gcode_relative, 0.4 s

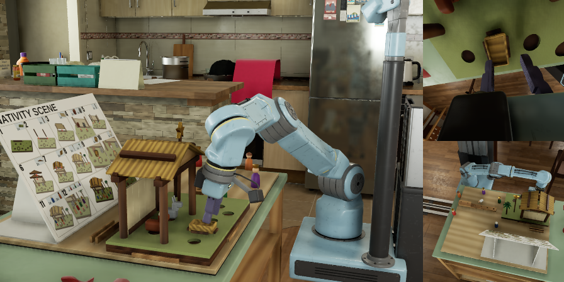R 300 619 71, 23 -1 -97, -2 -100 0, 42. Base. Camera -1 1565 446, 29 -93 -21, -95 -30 0

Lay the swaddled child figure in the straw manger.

G91 G1 X-18.3 Y-73.5 Z6.6 A0.3 B0.7 C-7.1 S27.3
